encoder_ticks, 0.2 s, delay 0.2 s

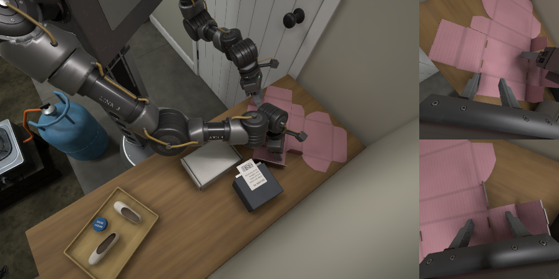R joints 40 -1 -38 58 -31 -66 58, 657 -39 17, 41 7 -91, 16 -99 0, 70. L joints 11 7 -29 107 -11 -83 55, 522 100 60, 53 -11 -84, 15 -96 22, 43. Torso joints 823. Base. Camera 529 -434 767, -15 39 -91, 91 41 2
2507,2035,1619,2713,1691,1292,2709,70,2176,2127,1714,3269,1927,1106,2671,43,823,0,0,2048

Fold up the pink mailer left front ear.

2509,2033,1612,2688,1700,1307,2704,70,2234,2154,1591,3181,1944,1163,2778,40,823,0,0,2048
